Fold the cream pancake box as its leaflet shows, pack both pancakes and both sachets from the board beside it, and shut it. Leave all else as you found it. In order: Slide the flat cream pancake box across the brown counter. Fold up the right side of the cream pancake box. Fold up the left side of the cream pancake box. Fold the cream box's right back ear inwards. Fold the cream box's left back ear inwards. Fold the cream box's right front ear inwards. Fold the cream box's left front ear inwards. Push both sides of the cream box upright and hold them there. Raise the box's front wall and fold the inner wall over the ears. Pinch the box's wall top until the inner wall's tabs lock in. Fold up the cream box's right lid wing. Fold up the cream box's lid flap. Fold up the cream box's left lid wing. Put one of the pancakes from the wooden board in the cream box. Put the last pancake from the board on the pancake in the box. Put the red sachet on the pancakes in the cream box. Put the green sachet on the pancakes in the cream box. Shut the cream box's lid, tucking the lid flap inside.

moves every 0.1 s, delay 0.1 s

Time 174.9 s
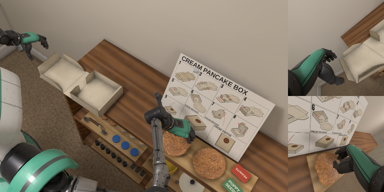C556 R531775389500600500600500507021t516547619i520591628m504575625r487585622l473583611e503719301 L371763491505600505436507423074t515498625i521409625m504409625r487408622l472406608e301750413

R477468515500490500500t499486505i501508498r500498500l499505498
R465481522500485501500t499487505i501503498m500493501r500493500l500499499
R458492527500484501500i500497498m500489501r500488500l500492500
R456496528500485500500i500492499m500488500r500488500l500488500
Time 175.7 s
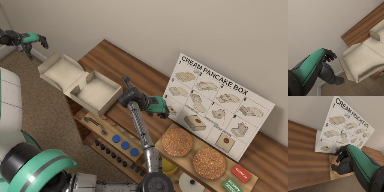C556 R505761406500600500591500541023t515534624i521583625m504562625r487566622l472572610e504718313 L371763491505600505436507423074t515498625i521409625m504409625r487408622l472406608e301750413

Ri500488500l500494500
R500500500500500500500i500488500
Ri500491500
Rt500507498i500499499m500498499
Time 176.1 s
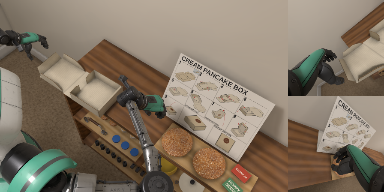C556 R504761407500600500591500542014t515534624i521565626m504560625r487561622l472562610e504718313 L371763491505600505436507423074t515498625i521409625m504409625r487408622l472406608e301750413

R503501498500501500500t500504499i500505499m500502500r500503500l499504500
R509503493500503500500t499476503i500527499m500527501r499527501l497522500
R515506490500506500500t499443495i500547493m500558492r499556491l495549487
R516507490500507500500t499433483i500552486m500560485r501561482l496552478
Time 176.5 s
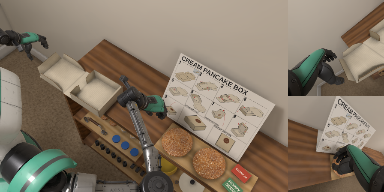C556 R505762406500600500592500540023t515532625i521573625m504567626r487569623l471570610e504718312 L371763491505600505436507423074t515498625i521409625m504409625r487408622l472406608e301750413

R516508489500506500500l498535478
R517508489500506500500t499478487i500520488r501516490l503513488
R517507490500507500500t501492493m500507494r500505496l503505494
R516507490500507500500t501497496i500504496l502504495
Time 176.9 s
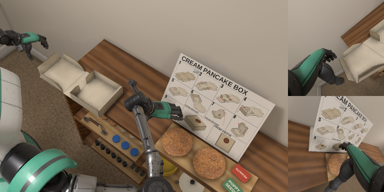C556 R513765401500600500596500529096t514465609i521628609m504627611r488629606l469622588e503719308 L371763491505600505436507423074t515498625i521409625m504409625r487408622l472406608e301750413

R516508489500506500500t501499498m500503498
R516508489500506500500
R516507490500507500500
R516507490500507500500
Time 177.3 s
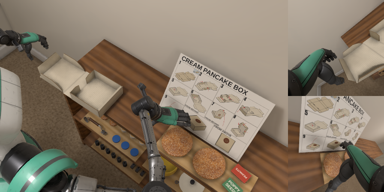C556 R519768397500600500598500521096t515464606i521629607m504631608r488631604l469625583e503719305 L371763491505600505436507423074t515498625i521409625m504409625r487408622l472406608e301750413

R516507489500506500500
R517507489500506500500
R517507489500506499500e500497495
R515507490500506499500
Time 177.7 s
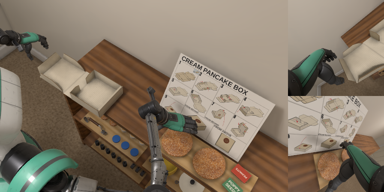C556 R528772391500600500599500510096t515464606i521630607m504631608r488631604l469625583e503719302 L371763491505600505436507423074t515498625i521409625m504409625r487408622l472406608e301749413

R513506492500505500500
R507503496500503500500
hold
hold
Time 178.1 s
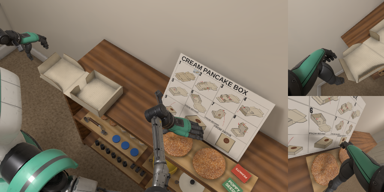C556 R532774389500600500600500504096t515464606i521630607m504631608r488631604l469625583e503719302 L371763491505600505436507423074t515498625i521409625m504409625r487408622l472406608e301749413

R498522500
R498543500
R498546501
R498536501
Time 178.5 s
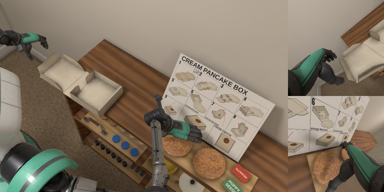C556 R531786389500600500600500504096t515464606i521630607m504631608r488631604l469625583e502724303 L371763491505600505436507423074t515498625i521409625m504409625r487408622l472406608e301749413

R498527500
R498520499e499504503
R499510500
hold
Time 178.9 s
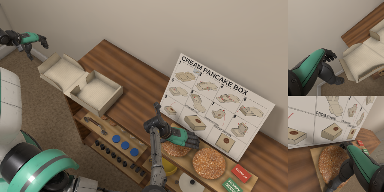C556 R531796389500600500600500504096t515464606i521630607m503631608r488631604l469625583e501726305 L371763491505600505436507423074t515498625i521409625m504409625r487408622l472406608e301749413

hold
R500500500t500505505i500495505m501494505r500495505l502495506
R500498500t500511510i500489510m501488510r500489510l503490510
R500497500t500512509i500489509m501487510r500488510l502490511
R499498500t500511508i500494505m500492505r500494504l501497503
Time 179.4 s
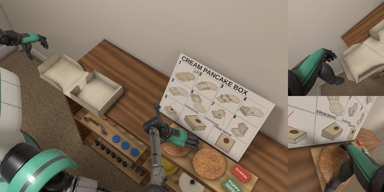C556 R531796389501600500600499504096t515466609i521625612m504629611r488626609l471620589e501726305 L371763491505600505436507423074t515498625i521409625m504409625r487408622l472406608e301749413

R499500500i500495503m500491505r500496502l500498502
Rt501502502m500495501r500495503l500496504
R500501499t501503501i500493503m500494502r500494504l500495505
R499501499t501510504i500490504m500492503r500495503l500495504
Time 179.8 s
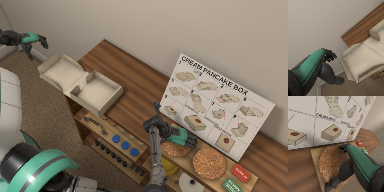C556 R531794389501600500600499504096t515472615i521618617m504622616r488616616l472613596e501725304 L371763491505600505436507423074t515498625i521409625m504409625r487408622l472406608e301749413

Rt500513506i500489505m500492504r500496503l500496503
R499501499t500511505i500491504m500492504r500497502l500498501
Rt500510504i500492504m500493503r500497502l500499501
Rt500509503i500492503m500493503r500496502l500499501
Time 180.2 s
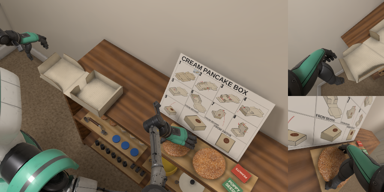C556 R531793389501600500600499504096t515480618i521611620m504616619r488611619l472606601e502725304 L371763491505600505436507423074t515498625i521409625m504409625r487408622l472406608e301749413

Rt500505502i500493503r500496502l499499501
Rt500502501i500495503m500495503r500496501l500498501
Rt500501500r500496501l500498502
R498503499t500507502i500491503m500493503r500496500l500498501
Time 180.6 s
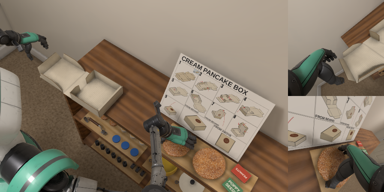C556 R531793389501600501600499504096t515482620i520610622m504614621r488607621l472604602e502725304 L371763491505600505436507423074t515498625i521409625m504409625r487408622l472406608e301749413

R498501499t500513503i500487504m500491503l500498501
R499498500m500491503
R498497500t500511502i501488504m500492502r500498500l499501500
R498496500t500507502m500495502
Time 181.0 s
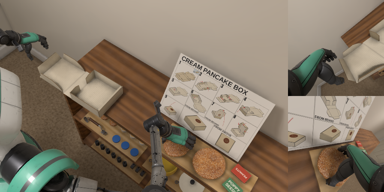C556 R531792389501600500600499504096t516491622i520606624m504608623r488604621l473600605e502725304 L371763491505600505436507423074t515498625i521409625m504409625r487408622l472406608e301750413

R498494500t500507502i501490503m500495502r500496500l500499500
R499493500t500509503i500489503m500494502r500494500l500497502
R500493500t499512503i500484500m500488500r500490500l500493503
R500496500t499505503i501489500m500492500r500489501l500492504
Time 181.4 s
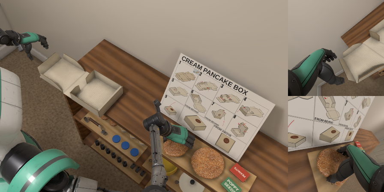C556 R531790389501600500600499504084t516499625i520597627m504600626r488598621l472598605e502724304 L371763491505600505436507423074t515498625i521409625m504409625r487408622l472406608e301749413

Rt500500501i501496498
R500500500t500492499i501503499r500495500l501495502
Rm500501500
hold
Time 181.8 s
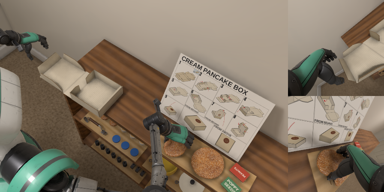C556 R531789389500600500600500504081t515496625i521591626m504593626r488589622l473590609e502724303 L371763491505600505436507423074t515498625i521409625m504409625r487408622l472406608e301749413

hold
R500498500
R500496500t500506501i500498500m500499500
R500495500t500512502i499494501m500497500
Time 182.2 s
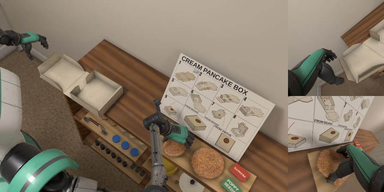C556 R530789389500600500600500504084t515493625i521591625m504594626r488588621l473589609e502723303 L371763491505600505436507423074t515498625i521409625m504409625r487408622l472406608e301749413

R500496500t500518502i499491501m500495500
R500496500t500515501i500492500
R500496500t501511500i500494499m500497499r500498500l500499500
R500497500t501508499i500495499m500496499r500496500l500497500
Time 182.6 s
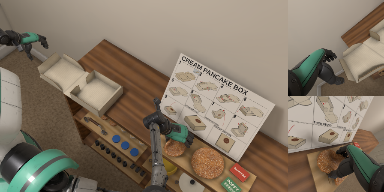C556 R531787389500600500600500504061t515510627i521583626m504589626r488588621l473589609e502723303 L371763491505600505436507423074t515498625i521409625m504409625r487408622l472406608e301749413

R500497500t501507499i500495500m500495500r499495500l500496500
R500497500t500507499i500494500m500494500r499494500l499495500
R500497500t500508498i500492499m500493500r500492500l499493500
Rt501512497i500487498m500488499r500489500l500489500
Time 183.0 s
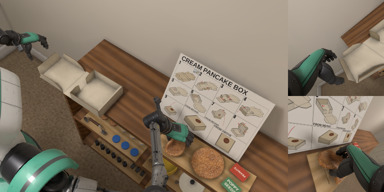C556 R531785389500600500600500504047t515518625i521577626m504583625r487582621l473583610e502723303 L371763491505600505436507423074t515498625i521409625m504409625r487408622l472406608e301749413

R500498500t500507498i500490499m500490500r500488500l500489500
Rt500502499m500492500r500490500l500491500
Rt500499500m500495500r500492500l500493500
Rt500498500i500498500r500494500l500494500
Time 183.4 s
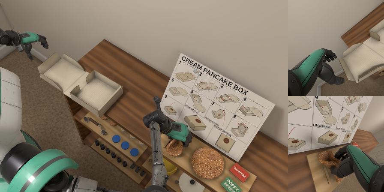C556 R531785389500600500600500504029t515524623i521567624m504571625r487568621l472570610e502723303 L371763491505600505436507423074t515498625i521409625m504409625r487408622l472406608e301749413

hold
Rt500499501i500499501r500497500l500497500
Rt500499501
Rm500499500
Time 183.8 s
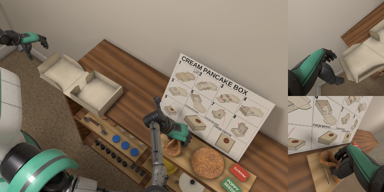C556 R531785389500600500600500504031t515522624i521566625m504569625r487563622l472564610e502723303 L371763491505600505436507423074t515498625i521409625m504409625r487408622l472406608e301749413

Rt500501500i500498500m500498501r500498500l500498500
Rt500503499i500497499m500497500
R500499499t501509499i500494499m500496500r500498500
Rt501515497i500491498m500495499r500498500l500499500
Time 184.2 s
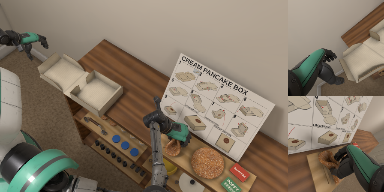C556 R531785389500600500600500504028t515522624i521564625m504566625r487561622l472562610e502723303 L371763491505600505436507423074t515498625i521409625m504409625r487408622l472406608e301749413

R500499500t501516496i500491498m500495499l500498500
R500499500t501514497i500492498m500495499r500497500l500497500
R500498500i500493498m500496499r500497500l500497500
R500497500t501508498i499493498m500496499r500496500l500497500
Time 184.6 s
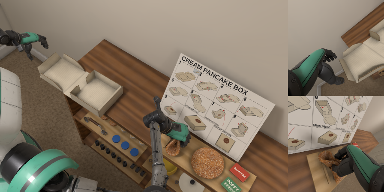C556 R531784389500600500600500504009t515535622i521557624m504561624r487559622l472560610e502722303 L371763491505600505436507423074t515498625i521409625m504409625r487408622l472406608e301749413

R500493500t501509497i499492498m500496499r500496500l500497500
R500487500500499500500l500497500
R500480500500498500500m500496500r500497500
R499473500500497500500t501509498i500492498l500498500
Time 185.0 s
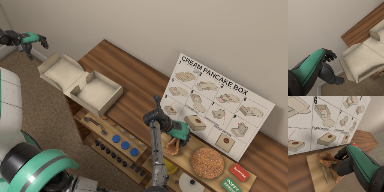C556 R531781389500600500600500505006t515536622i520556624m504558624r487555622l472556610e502722302 L371763491505600505436507423074t515498625i521409625m504409625r487408622l472406608e301749413

R496463502500496500500t501510497m500496499r500497499
R490458506500495501500i500491497l500498500e503486500
R478465514500491501500t501507498i500493498m500496499r501497500l500497500e503489506
R467478522500486500500t501504500i500495499m500497500e502496512
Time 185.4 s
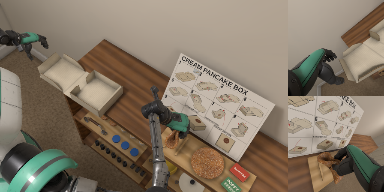C556 R528765391500600500599500512004t515537622i521555625m504557624r487553622l472554610e503717301 L371763491505600505436507423074t515498625i521409625m504409625r487408622l472406608e301749413

R459490526500484500500t501502500i499496499m500498500e501502517
R456496528500485500500t500502500i499496499r500497499l501499500e500504521
R456499528500485500500t500502500l501498500
R456498528500485500500t500502500
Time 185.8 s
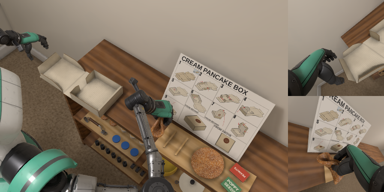C556 R510761403500600500594500534007t515533624i521554625m504556625r488551622l472552610e504717308 L371763491505600505436507423074t515498625i521409625m504409625r487408622l472406608e301750413

R456499527500485500500t500502500i500497500
R455499528500486501500m500498500r500498500
R455499528500486501500e494502530
R456498528500485500500m500498500r500497500l500499500e493501530
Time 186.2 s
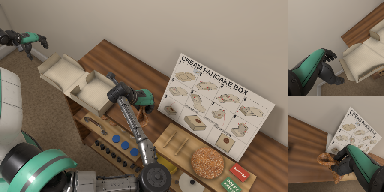C556 R489761416500600500583500556008t515531625i521554626m504555626r487549622l473550610e502720323 L371763491505600505436507423074t515498625i521409625m504409625r487408622l472406608e301750413

R456498528500485500500i500497499e491502530
R456499528500485500500e489503531
R456499528501485500500m500498499e488502531
R456501528501486501500e486503531
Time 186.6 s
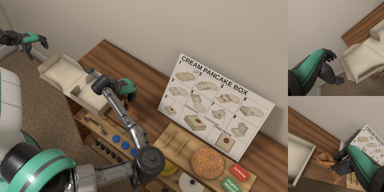C556 R470761429501600500568500573008t515531625i521553626m504555626r487548622l473549610e497721337 L371763491505600505436507423074t515498625i521409625m504409625r487408622l472406608e301750413

R457502528500487501500e483503531
R457504529500487500500e480502531
R458507529501488500500e478503531
R459510529501490500500e476504530
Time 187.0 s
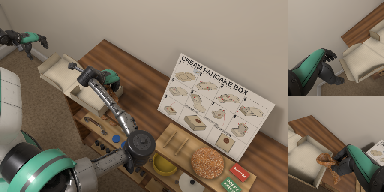C556 R451763442500600499553500585008t515531625i521553626m504554625r487548622l473549610e489722351 L371763491505600505436507423074t515498625i521409625m504409625r487408622l472406608e301749413

R462510528501491500500e475504527
R467508525501492500500e477503523
R481506514
R494502504
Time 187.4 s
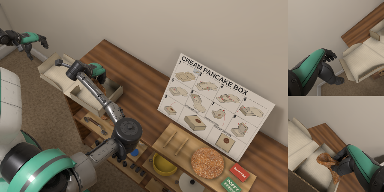C556 R438767452501600499543500590008t515531625i521553626m504554625r487548622l473549610e480723361 L371763491505600505436507423074t515498625i521409625m504409625r487408622l472406608e301750413

R501499500501500501500
hold
hold
hold
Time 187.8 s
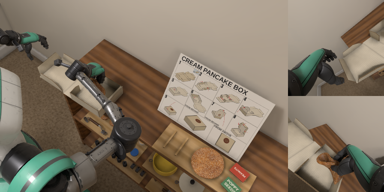C556 R438767452500600500543500590008t515531625i521553626m504554625r487548622l473549610e480723361 L371763491505600505436507423074t515498625i521409625m504409625r487408622l472406608e301750413

hold
hold
hold
hold
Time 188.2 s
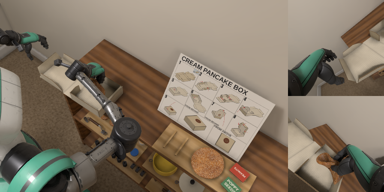C556 R438767452500600500543500590008t515531625i521553626m504554625r487548622l473549610e480723361 L371763491505600505436507423074t515498625i521409625m504409625r487408622l472406608e301750413

R499520500
R499539500
R498542500
R499531500e495510499
